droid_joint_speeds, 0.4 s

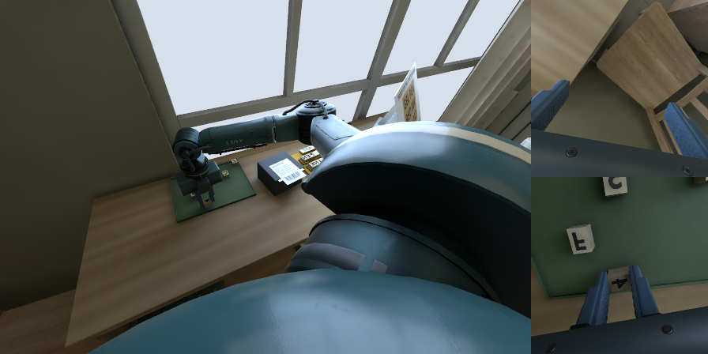R joints 68 48 -82 97 -105 83 67, 470 -237 810, 1 0 -100, -33 -95 0, 24. L joints 105 29 -93 72 102 -98 44, 549 172 1050, 0 0 -100, 0 100 0, 110. Torso joints 362. Base. Head -50 45. Camera 82 -62 1293, 46 -54 -71, -76 -65 0

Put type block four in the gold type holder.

[0.04, 0.01, 0.02, 0.03, 0.03, 0.05, 0.01, 1.00, 0.00, 0.00, 0.00, 0.00, 0.00, 0.00, 0.00, 0.00, 0.000, 0.000, 0.000, 0.000, 0.00, 0.00]
